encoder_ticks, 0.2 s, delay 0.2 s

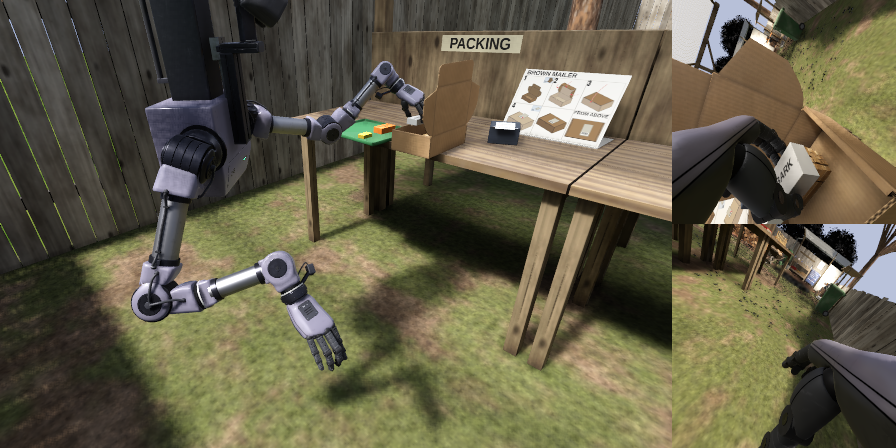R joints -21 26 129 -8 -81 58, 360 -410 649, 7 0 -100, 74 -67 5, 96, tips 15 -12 123, 26 105 124, 5 106 125, -16 106 122, -40 102 103. L joints 66 31 69 42 -93 -58, 681 502 978, 37 25 -89, -70 71 -9, 45, tips 14 -15 124, 23 -75 125, 5 -76 125, -12 -43 55, -28 -40 51. Torso joints 232. Base. Camera 447 -1046 1332, -6 88 -48, 100 6 -3
1805,2341,3518,1960,1132,2713,96,15,-12,123,26,105,124,5,106,125,-16,106,122,-40,102,103,2800,2406,2830,2529,993,1387,45,14,-15,124,23,-75,125,5,-76,125,-12,-43,55,-28,-40,51,232,0,0,2048

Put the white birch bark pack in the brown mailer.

1805,2342,3518,1961,1132,2713,96,15,-12,123,26,105,124,5,106,125,-16,106,122,-40,102,103,2718,2427,2867,2564,1039,1390,30,15,-28,123,22,-69,124,5,-70,124,-12,-42,56,-28,-40,51,232,0,0,2048
